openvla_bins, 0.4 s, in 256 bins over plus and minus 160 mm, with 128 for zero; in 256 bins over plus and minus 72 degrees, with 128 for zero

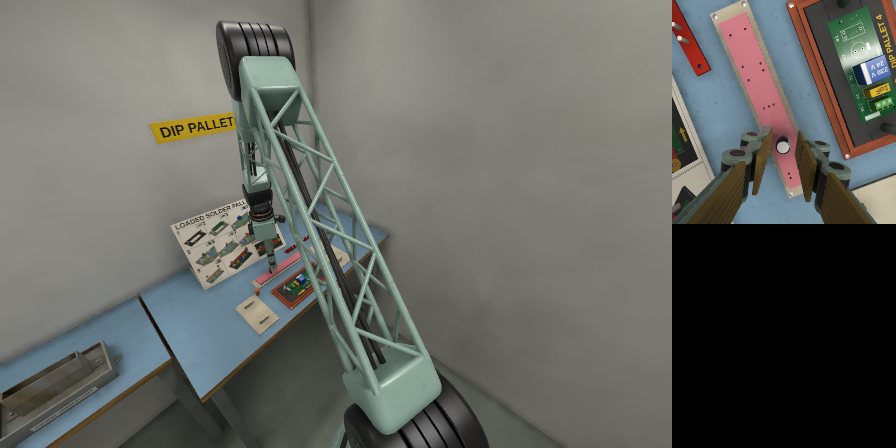R -281 165 1048, 1 82 57, 33 53 -78, 31. Base. Camera 803, 0 -83 -56

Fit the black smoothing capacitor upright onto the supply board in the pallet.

128 131 130 128 128 129 45 128 128 128
